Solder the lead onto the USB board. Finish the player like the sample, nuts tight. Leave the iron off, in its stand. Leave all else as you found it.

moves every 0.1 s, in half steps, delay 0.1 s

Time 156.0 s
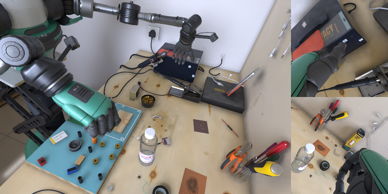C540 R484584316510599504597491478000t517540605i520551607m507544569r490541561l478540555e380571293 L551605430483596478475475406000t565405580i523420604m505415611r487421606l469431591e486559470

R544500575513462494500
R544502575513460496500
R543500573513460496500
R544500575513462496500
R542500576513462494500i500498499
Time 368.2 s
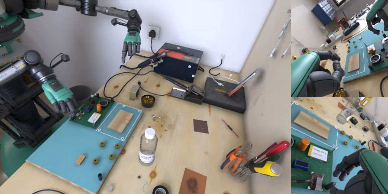C540 R437622365506600496581493442022t515528624i523565625m506565625r490540566l478539559e348600330 L486601428498594465505535594000t532422595i529390621m506459564r490463559l478463554e424565516

R549468428500496500500
R556486416500496500500e510470476
R558496411500496500500
R560498409
R560498411499496498500
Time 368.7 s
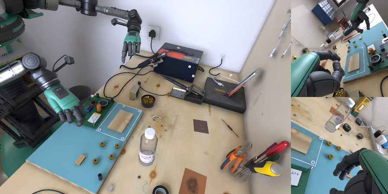C540 R451618344505600497583494444023t515528624i523566625m507566625r490540566l478539559e352593326 L486601428498594465505535594000t532422595i529390621m506459564r490463559l478463554e424565516

R559498413499496498500
R558498411499496498500
R558500411499496498500
R560500411
R559500413499496498500
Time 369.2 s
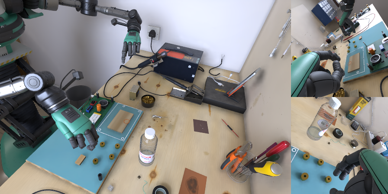C540 R465618324505600497584494447023t515528624i523566625m507566625r490540566l478539559e357588325 L486601428498594465505535594000t532422595i529390621m506459564r490463559l478463554e424565516

R553510421
R544522434498498499500
R528536459498498499500
R513540480
R503530495
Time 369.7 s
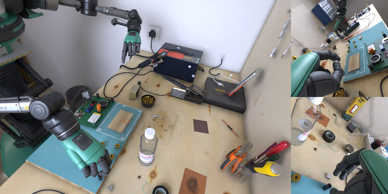C540 R476625308505600497586494449023t515528624i523566625m507566625r490540566l478539559e367582329 L486601428498594465505535594000t532422595i529390621m506459564r490463559l478463554e424565516

hold
hold
hold
R498512499
R498524499e498502499
R498532499
